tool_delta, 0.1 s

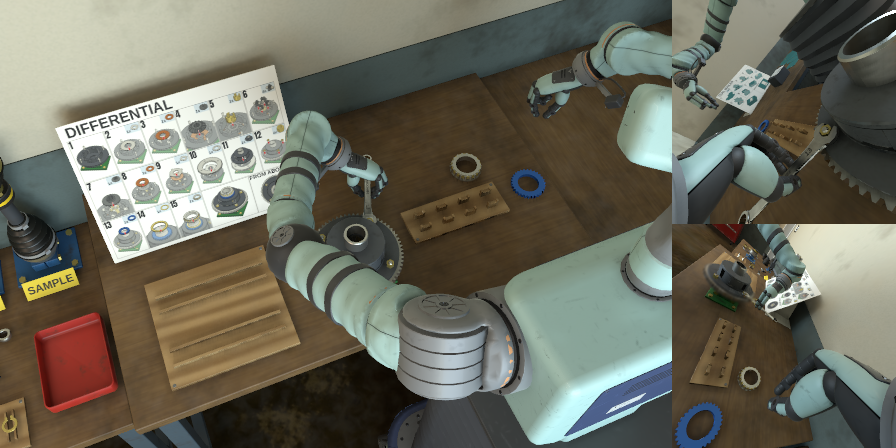R 387 976 849, 0 100 0, -97 0 23, 0, tips 12 30 105, 13 48 106, 5 37 63. L 50 1090 741, 10 100 0, -100 10 2, 10, tips 13 -27 104, 17 -50 105, 3 -50 104. Base. Camera 1180, -1 85 52, 100 1 0

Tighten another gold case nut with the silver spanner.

R500500500500500500500t500501500i500500500m500500500 L499490501500502516490t500493498i500505498m500502499 B500500500
